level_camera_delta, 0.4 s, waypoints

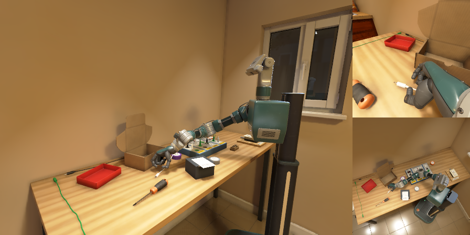R -83 424 870, -18 84 -52, -95 0 32, 13, tips 17 27 106, 18 67 108, 6 43 74, -10 40 66, -21 39 60. Base. Camera 453, 0 16 99, 100 -2 0

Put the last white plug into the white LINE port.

R492529471501499499497t500503500i500497500m500500499r500500499l500500500 B500500500
